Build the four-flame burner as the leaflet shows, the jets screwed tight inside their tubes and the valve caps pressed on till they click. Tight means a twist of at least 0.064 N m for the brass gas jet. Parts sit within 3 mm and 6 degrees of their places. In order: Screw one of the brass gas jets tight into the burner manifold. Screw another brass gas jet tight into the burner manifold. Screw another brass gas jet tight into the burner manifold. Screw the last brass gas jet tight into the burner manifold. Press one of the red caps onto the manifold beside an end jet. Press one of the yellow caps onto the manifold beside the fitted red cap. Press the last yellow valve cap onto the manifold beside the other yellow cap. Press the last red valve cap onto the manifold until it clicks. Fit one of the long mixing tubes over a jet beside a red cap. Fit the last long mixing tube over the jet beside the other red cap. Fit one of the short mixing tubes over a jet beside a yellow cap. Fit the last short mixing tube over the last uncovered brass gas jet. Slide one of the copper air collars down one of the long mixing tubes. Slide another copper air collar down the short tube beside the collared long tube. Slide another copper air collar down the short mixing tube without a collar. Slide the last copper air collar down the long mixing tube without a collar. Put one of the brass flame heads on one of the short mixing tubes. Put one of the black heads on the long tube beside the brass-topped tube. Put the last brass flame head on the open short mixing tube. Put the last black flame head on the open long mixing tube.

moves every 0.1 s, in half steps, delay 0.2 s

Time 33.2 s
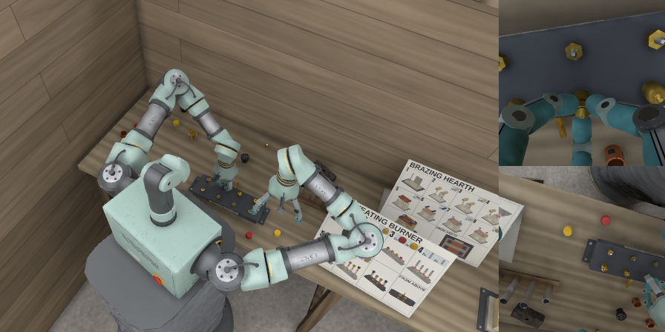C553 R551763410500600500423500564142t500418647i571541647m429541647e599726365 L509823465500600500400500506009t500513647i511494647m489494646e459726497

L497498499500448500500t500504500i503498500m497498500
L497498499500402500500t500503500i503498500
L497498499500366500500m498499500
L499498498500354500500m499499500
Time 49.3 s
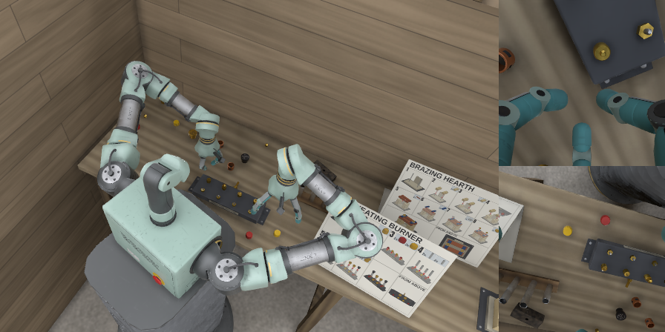C553 R551763411500600500423500564142t500418647i571541647m429541647e599726365 L488814486501600499472500404030t500523647i520489647m480489646e429726503

L408502591501416502500
L408502591501416502500
L408502591503416501500
L409504590503416501500e422536481
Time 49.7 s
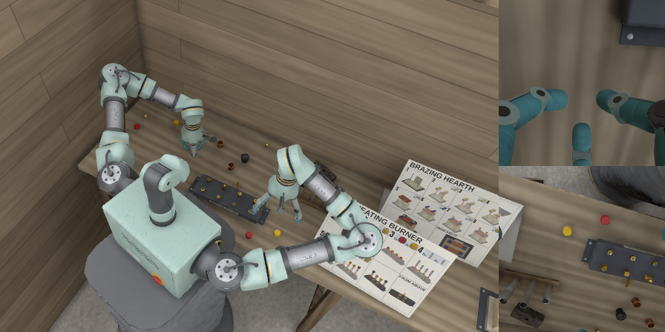C553 R551763411500600500423500564142t500418647i571541647m429541647e599726365 L473815502500600499520499402030t500523647i520489647m480489646e410729502

L408504589502416499500e430532479
L408506589500416500500e439530480
L408506591500416500500
L409506590501416502500
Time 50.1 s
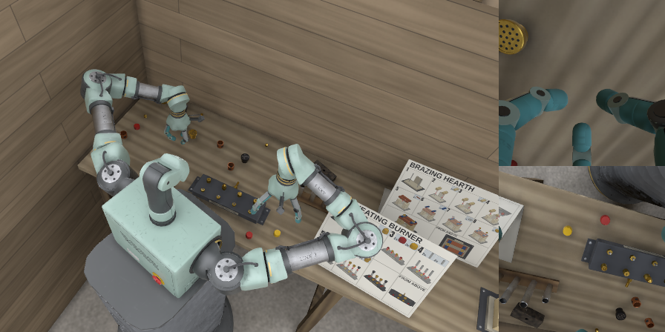C553 R551762411500600500423500564142t500418647i571541647m429541647e599726365 L458816518500600500564500423030t500523647i520489647m480489646e395734498

L409506590501416502500
L410508588501416502500
L408508589501416502500
L411510589503416501500
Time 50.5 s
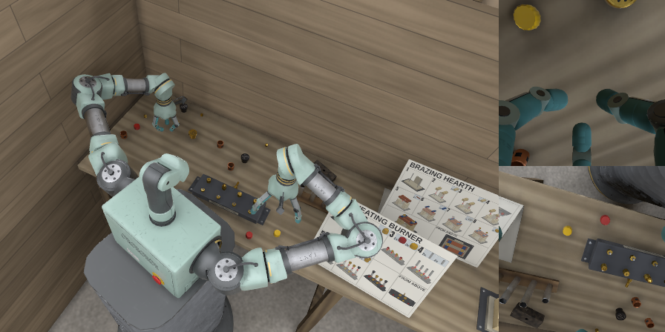C553 R551763411500600500423500564142t500418647i571541647m429541647e599726365 L444817531500600500590500457030t500523647i520489647m480489646e387738495

L409512590503416501500
L411514589503416501500
L414518586501418502500
L420520577501424502500
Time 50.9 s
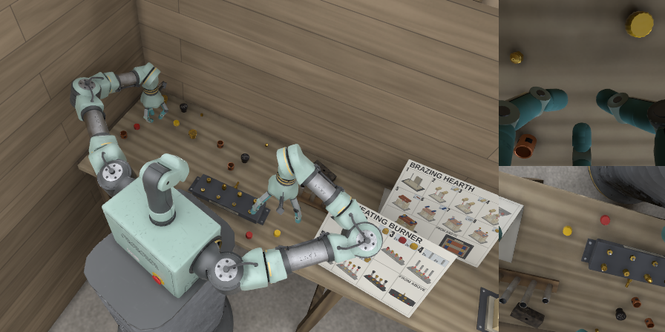C553 R551763411500600500423500564142t500418647i571541647m429541647e599726365 L427820549500600500599500511030t500523647i520489647m480489646e386741494

L438522560501438502500
L457522541503454501500
L477514520503474501500
hold
